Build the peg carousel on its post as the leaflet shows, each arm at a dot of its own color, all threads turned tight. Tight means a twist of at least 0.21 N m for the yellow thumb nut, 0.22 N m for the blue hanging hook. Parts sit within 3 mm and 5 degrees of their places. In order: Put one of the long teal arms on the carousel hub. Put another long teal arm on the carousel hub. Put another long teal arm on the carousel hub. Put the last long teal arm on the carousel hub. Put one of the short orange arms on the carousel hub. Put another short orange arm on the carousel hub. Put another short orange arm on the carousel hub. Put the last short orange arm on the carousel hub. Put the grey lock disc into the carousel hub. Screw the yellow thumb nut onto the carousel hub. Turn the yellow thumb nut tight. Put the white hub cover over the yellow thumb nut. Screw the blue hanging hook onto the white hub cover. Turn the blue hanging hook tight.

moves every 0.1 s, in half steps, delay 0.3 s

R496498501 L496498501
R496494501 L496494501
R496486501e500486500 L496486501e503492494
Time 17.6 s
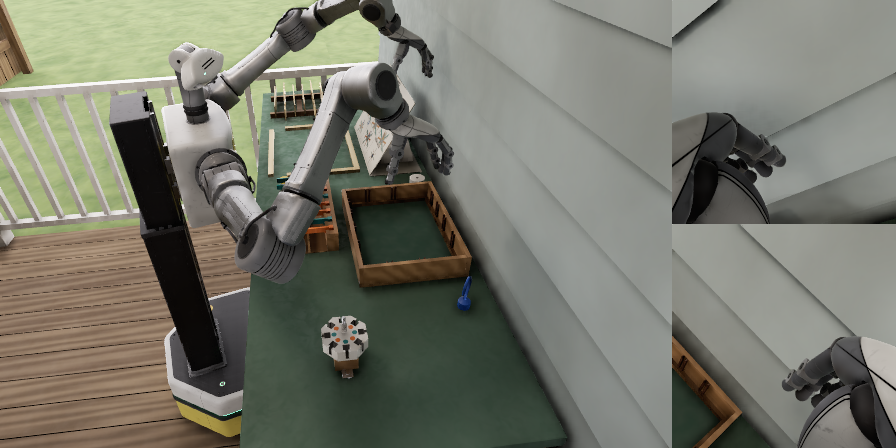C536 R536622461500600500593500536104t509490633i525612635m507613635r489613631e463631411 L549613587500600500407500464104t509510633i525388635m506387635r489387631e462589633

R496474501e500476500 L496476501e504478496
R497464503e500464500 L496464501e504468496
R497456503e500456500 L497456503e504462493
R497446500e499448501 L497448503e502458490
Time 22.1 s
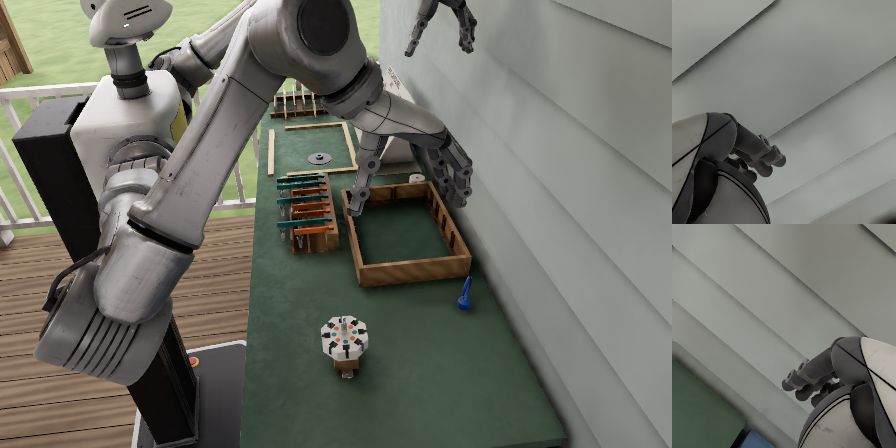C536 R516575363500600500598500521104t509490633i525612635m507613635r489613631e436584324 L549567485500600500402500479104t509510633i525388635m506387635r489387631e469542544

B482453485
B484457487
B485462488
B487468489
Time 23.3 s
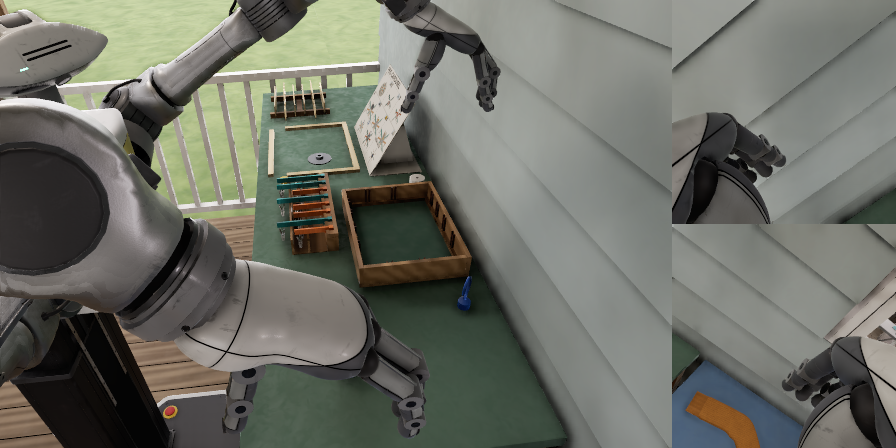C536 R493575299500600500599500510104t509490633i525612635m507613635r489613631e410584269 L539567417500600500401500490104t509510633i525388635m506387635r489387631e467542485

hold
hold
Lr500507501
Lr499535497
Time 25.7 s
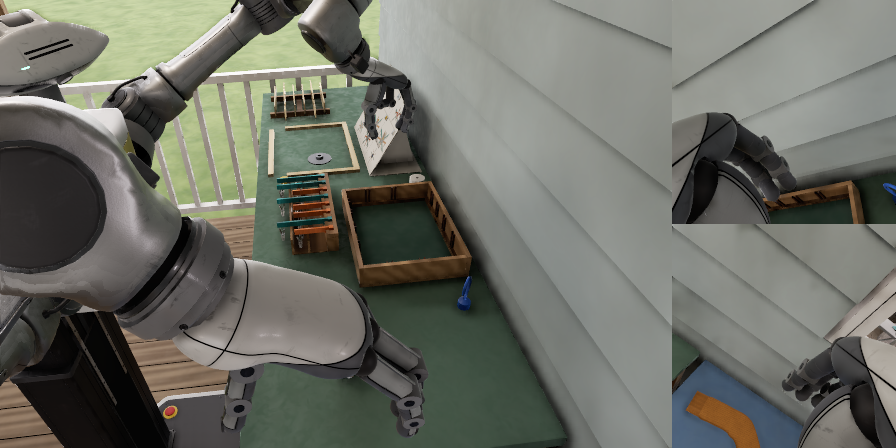C536 R493575299500600500599500510104t509490633i525612635m507613635r489613631e410585269 L520595458503600500415503447044t514479634i526419636m506418635r489457571e458549523

L452566597503468500500t500497500i500504500m500504500
L453564596501468501500t500498500
L452566597501466501500t500497499i499503499m500503499
L452566597503466500500t500501500i500501500m501500500
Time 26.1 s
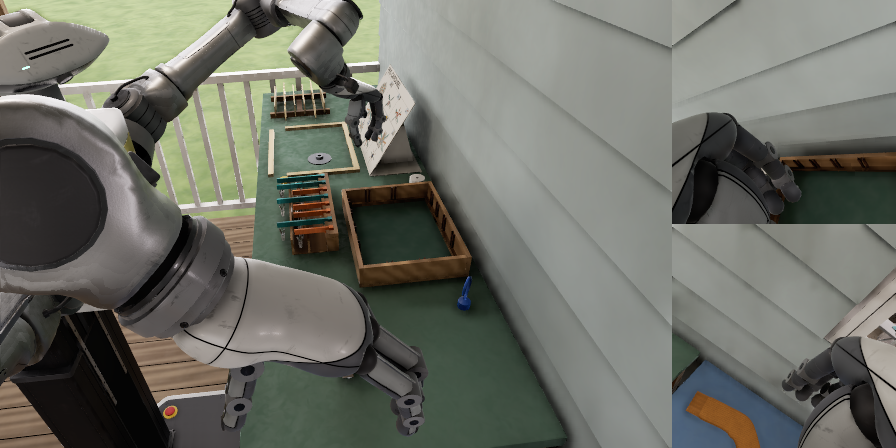C536 R493575299500600500599500510104t509490633i525612635m507613635r489613631e410585269 L510610479503600502431504428022t515468634i526431635m506431635r489457571e452554537

L453566596503466500500t500499500i500501500m500501500
L453566596501468501500t500495499i500503500m500503499r500499498e458526542
L453564596501468501500t500500501i500499500m500499500r501500500
L453564596503466500500m500498500r500500501
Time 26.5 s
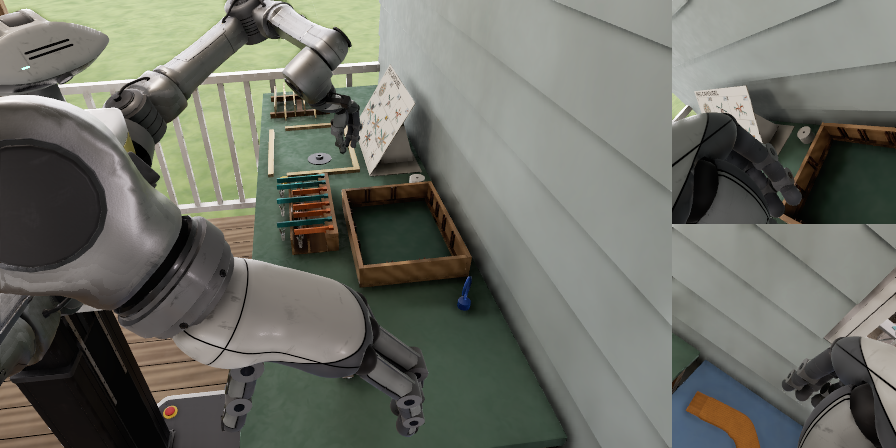C536 R493575299500600500599500510104t509490633i525612635m507613635r489613631e410585269 L498627502503600504454505411017t516467634i525433635m507433635r489457571e440563552

L453564596503466500500t500502501
L453566596501468501500
L455566595503468500500
L455568592503468500500
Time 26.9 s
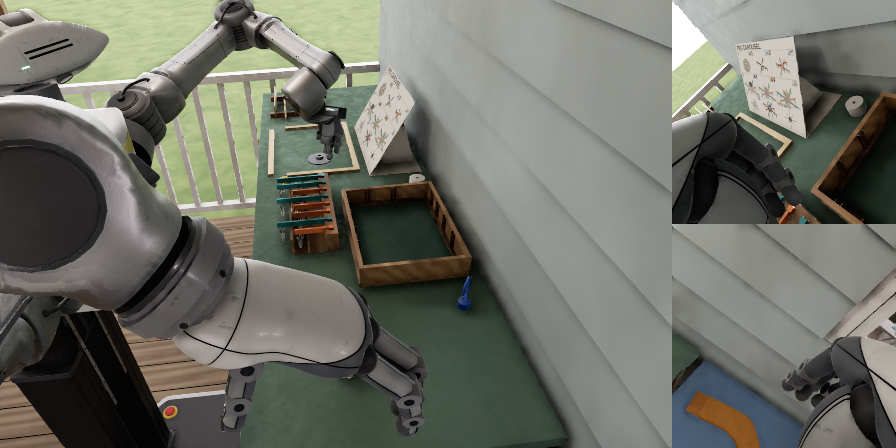C536 R493575299500600500599500510104t509490633i525612635m507613635r489613631e410585269 L489639521502600505474505404017t516466635i526433635m507433635r489457571e432567560

L459574582503472500500
L467580564503480500500
L477576543500488500500e500524506
L490560518
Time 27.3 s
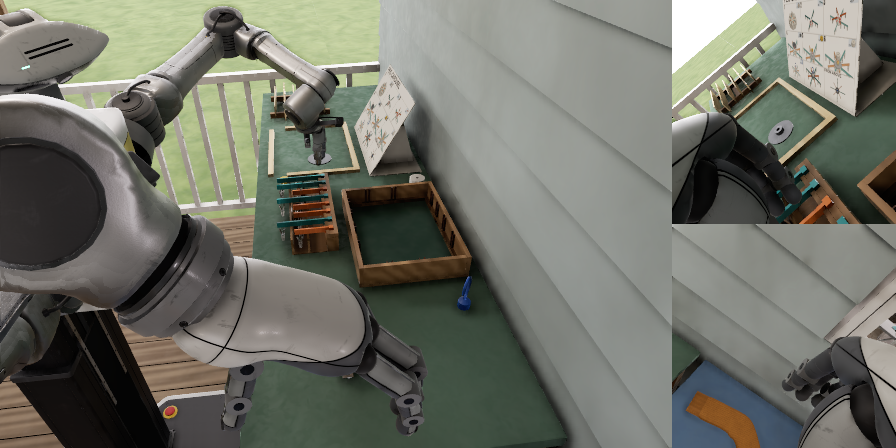C536 R493575299500600500599500510104t509490633i525612635m507613635r489613631e410585269 L479655542500600506499506400017t516466635i526432635m507433635r489457572e421574567

L496536504
L497514500501500499500
hold
hold
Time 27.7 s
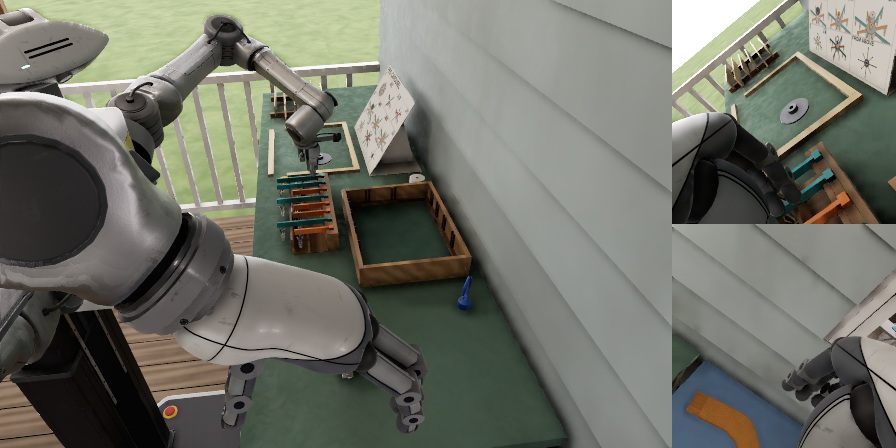C536 R493575300500600500599500510104t509490633i525612635m507613635r489613631e410585269 L475671552499600506509506401017t516466635i526432635m507433635r489457572e419579569

hold
hold
hold
L497498500
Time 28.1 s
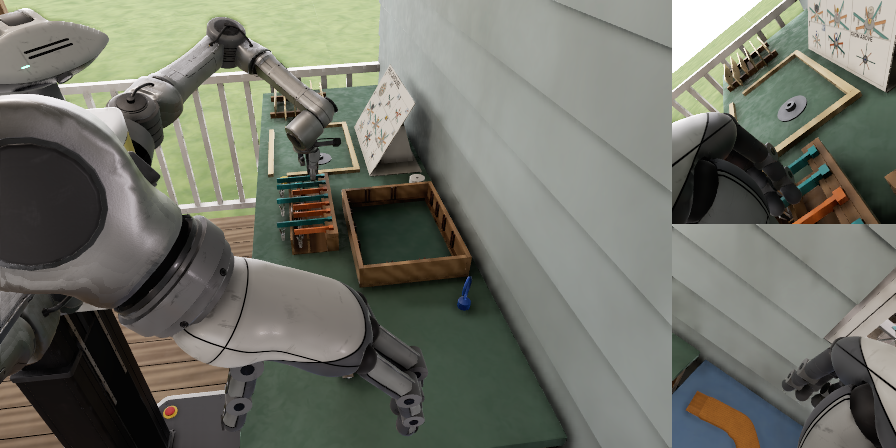C536 R493575299500600500599500510104t509490633i525612635m507613635r489613631e410585269 L474673552500600507509507401017t516466635i526432635m507433635r489457572e420580569

hold
L497498500
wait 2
L497518500
L497542500500498500500
L499560501
L497570503500498500500
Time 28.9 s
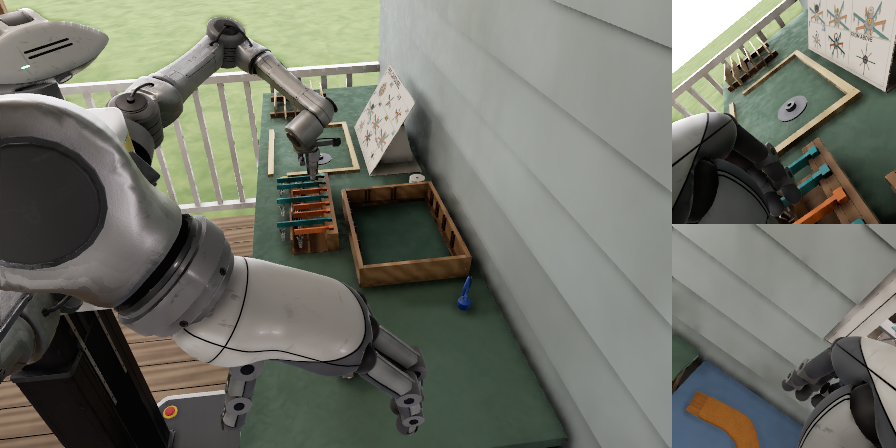C536 R493575299500600500599500510104t509490633i525612635m507613635r489613631e410585269 L474673552500600507509507401017t516466635i526432635m507433635r489457572e420580569

L496560501
L497544500
L497530500
L497524500
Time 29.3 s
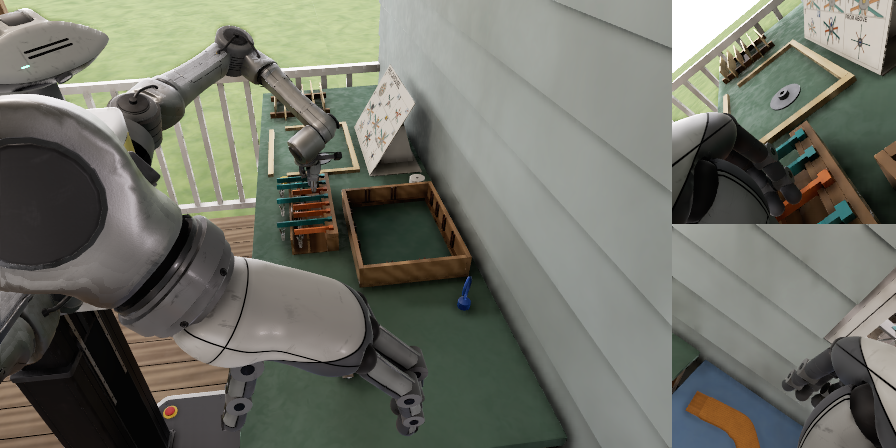C536 R493575299500600500599500510104t509490633i525612635m507613635r489613631e410585269 L474685552499600507511507401017t516466635i526432635m507433635r489457572e425587568

hold
L499502501
hold
L497500500
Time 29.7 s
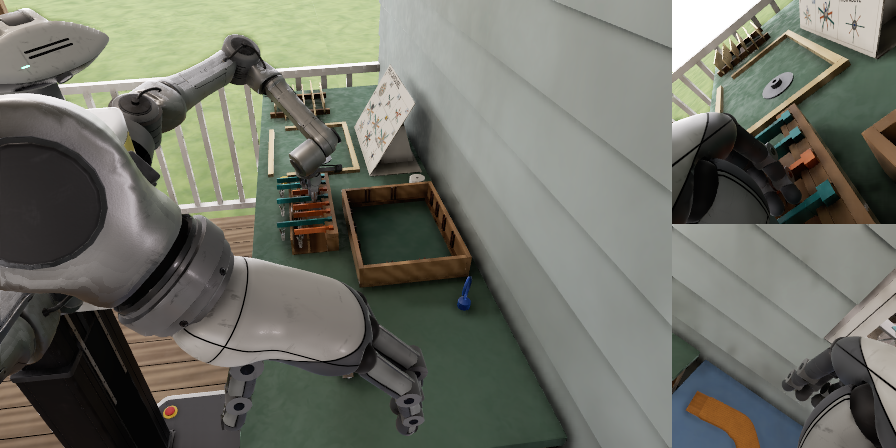C536 R493575299500600500599500510104t509490633i525612635m507613635r489613631e410585269 L474693552499600507511507401017t516466635i526432635m507433635r489457572e428592567

Lt501497499i500501500m500501500
Lt501494500i500504500m500504500
Li500504500
Lt501496500i500505500m500504500
Lt501495500i500505500m500504500
Lt501495500i500505500m500504500
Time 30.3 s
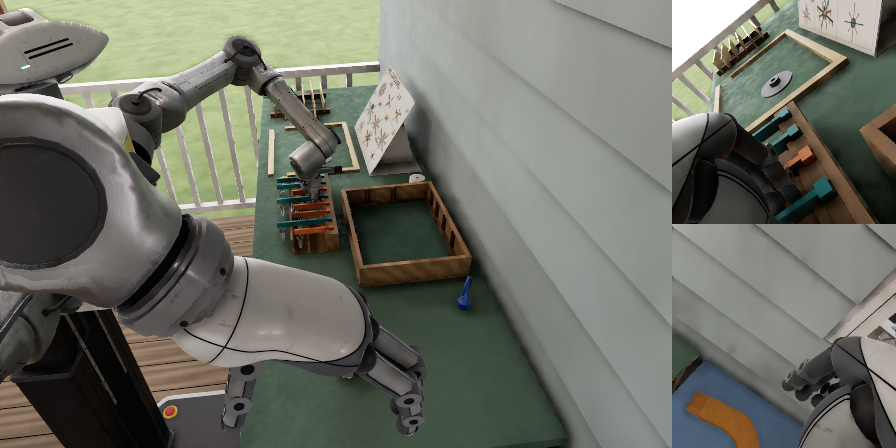C536 R493575299500600500599500510104t509490633i525612635m507613635r489613631e410585269 L474694552499600507511507401011t516462634i526435635m507435635r489457572e428592567

Lt500499500m500505500
Lt500496498i499502499m500501499r500500499
Lt501490496i499504498m500503498r500500497
Lt502484494i498506497m500504497
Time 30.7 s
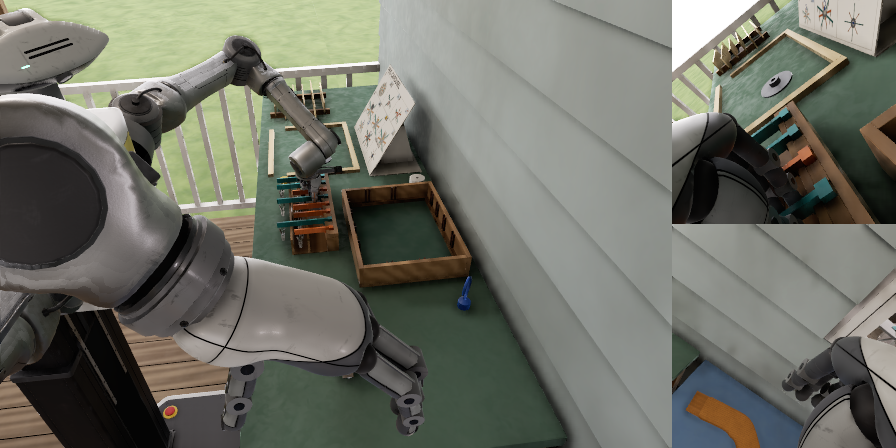C536 R493575299500600500599500510104t509490633i525612635m507613635r489613631e410585269 L474694552499600507511507401004t517459635i526439636m507439635r489457572e428592567

L499496501t501486495i499507497m500506497r500500497
L499488501t501487495r500500497
L497476500t501487496r500500497
L497462500t501487495r500499497
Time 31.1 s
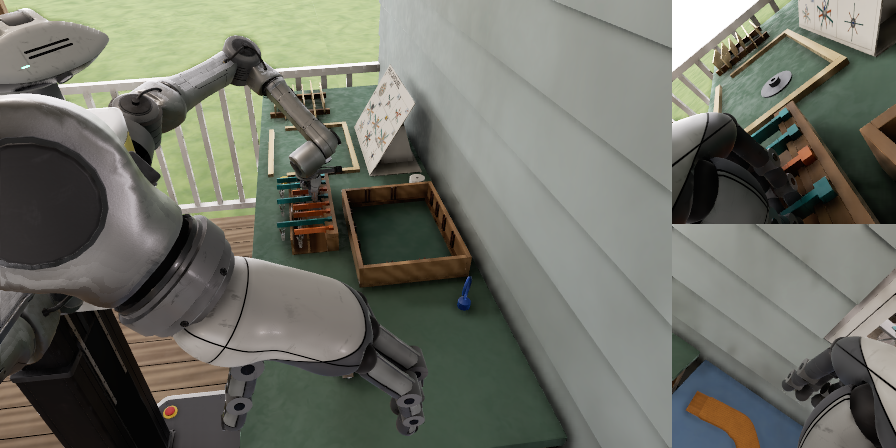C536 R493575299500600500599500510104t509490633i525612635m507613635r489613631e410585269 L474694552499600507511507401002t517457634i526439635m507439635r489456569e428592567

L499448501500498500500t501487495r500499497
L500426500500492500500t501487495r500499497
L499406496500484500500t501487495m499506497r500499497e486454500
L494398479500466500500t501487495
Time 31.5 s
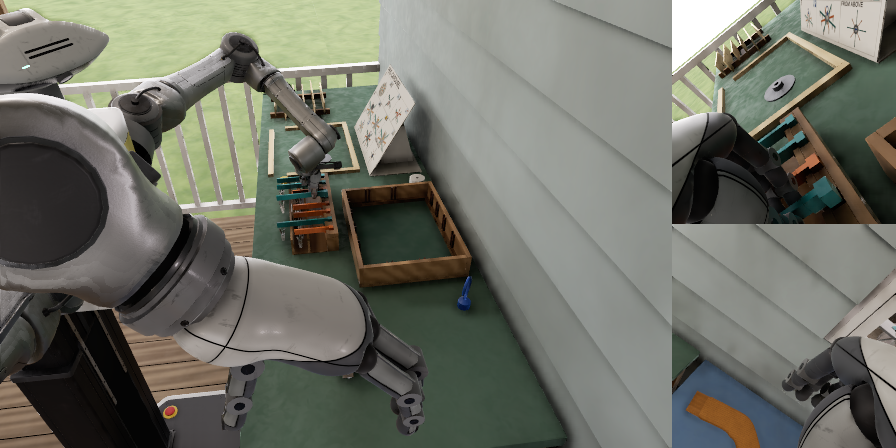C536 R493575299500600500599500510104t509490633i525612635m507613635r489613631e410585269 L474688552499600507511507401001t517457634i526440635m507439635r489456565e425588568

L489404456500446500500t501487495r500499498
L481430427500438503500t501487496r500499499e549484473
L478458406500436503500t501487496r500499499e568480461
L478480395500434503500t501487496e577478453
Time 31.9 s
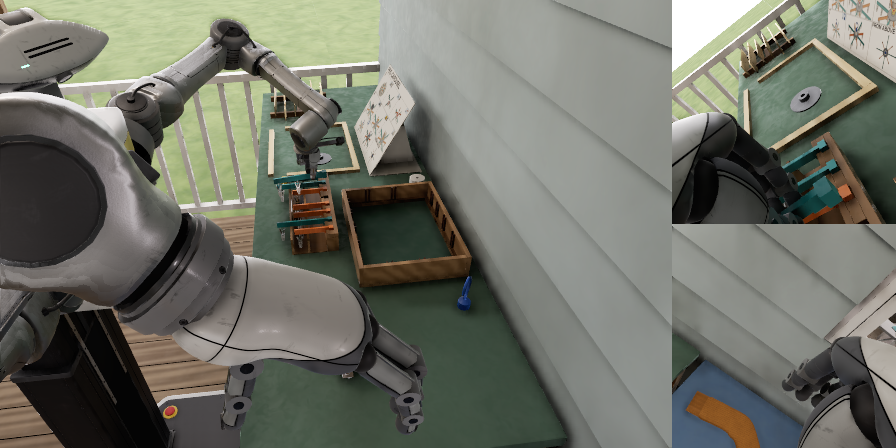C536 R493575299500600500599500510104t509490633i525612635m507613635r489613631e410585269 L474670550499600507525507403001t517457634i526440635m507439635r489455562e423580568

L477492393499434501500t501487495e569488454
L479498390499434501500t501487495e562504458
L484500389497434503500t501487495
L492500389497434503500t501487495
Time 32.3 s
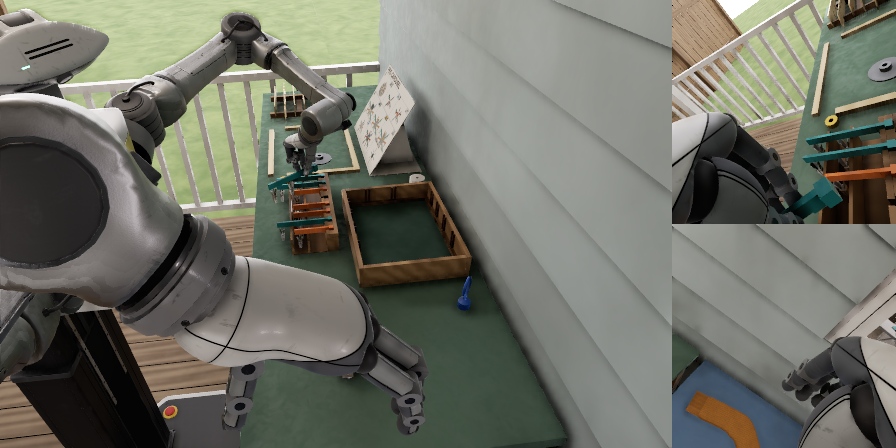C536 R493575299500600500599500510104t509490633i525612635m507613635r489613631e410584269 L469659530496600506567507426001t517457634i526440635m507440635r489453560e435576561

L501500390497434500500t501487495
L511502391497434500500t501487495
L519500392497434500500t501487495
L526500393497432500500t501487496
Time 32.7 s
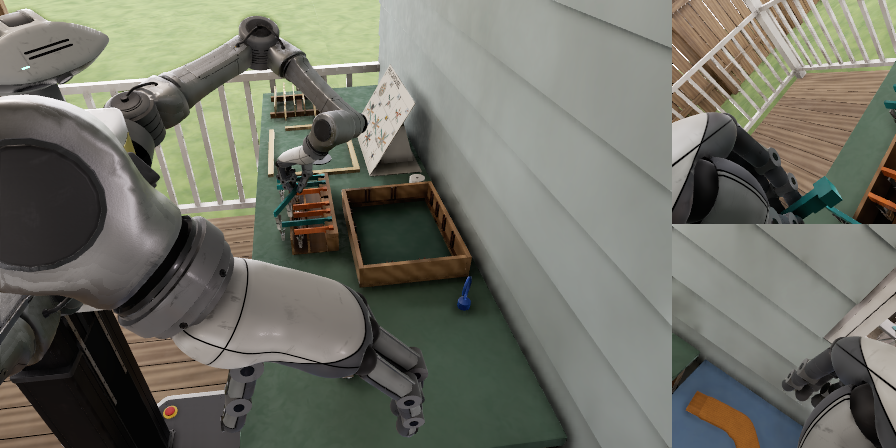C536 R493575299500600500599500510104t509490633i525612635m507613635r489613631e410585269 L467659506494600504594507467001t517457634i526440635m507440635r489453560e447578553

L532500396497434500500t501487496
L541500398496434498500t501487495
L548500403496434498500t501487495
L555500407496434498500t501487495
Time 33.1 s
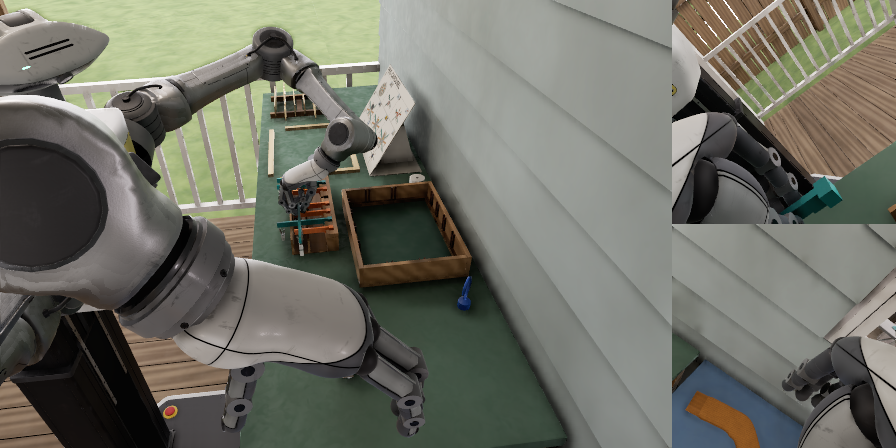C536 R493575299500600500599500510104t509490633i525612635m507613635r489613631e410585269 L471659481493600501598507516001t517457634i526440635m507440635r489453560e455583546

L560502409496434498500t501487495
L564502410497434497500t501487495
L565500412497432497500t501487495
L565498412497432497500t501487496
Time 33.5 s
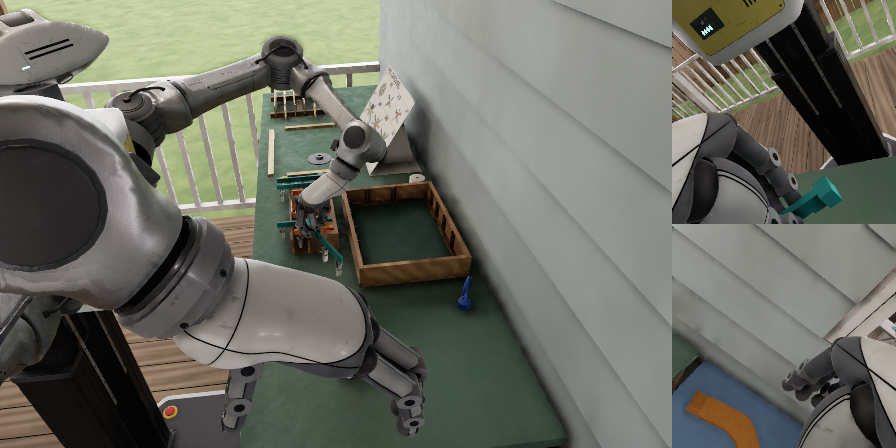C536 R493575299500600500599500510104t509490633i525612635m507613635r489613631e410585269 L482659459494600497579507561001t517457634i526440635m507440635r489453560e461587540

L565500412497434497500t501487496
L568502412497434497500t501487495
L565508414497438497500t501487495
L556530425499452496500t501487495
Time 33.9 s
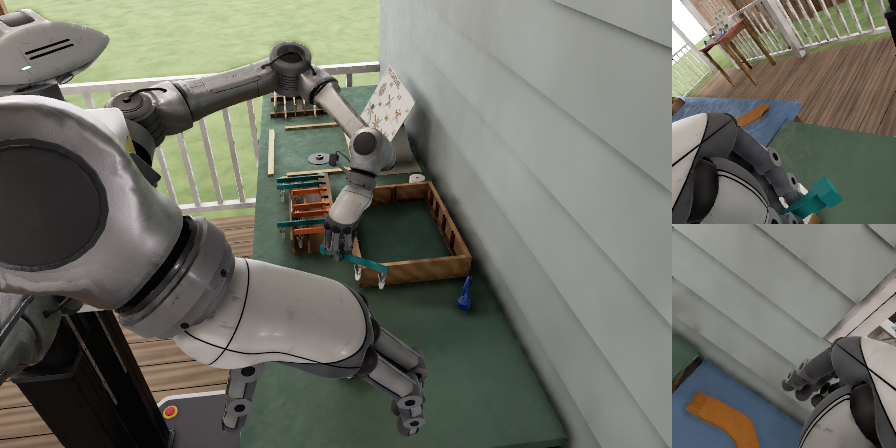C536 R493575299500600500599500510104t509490633i525612635m507613635r489613631e410585269 L497659440496600495540506591001t517457634i526440635m507440635r489453560e467588532

L543552441499470496500t501487495
L524558467t501487495
L506554492497496497500t501487495
L499542501t501487496
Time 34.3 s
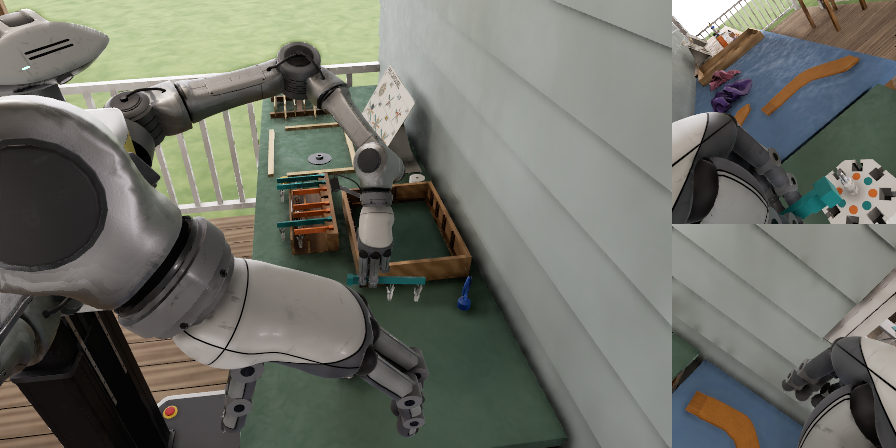C536 R493575299500600500599500510104t509490633i525612635m507613635r489613631e410585269 L511663421499600494498506600001t517457634i526440635m507440635r489453560e473586519

L497528503t501487496
L496514501t501487495
L497504500t501487495
Lt501487495
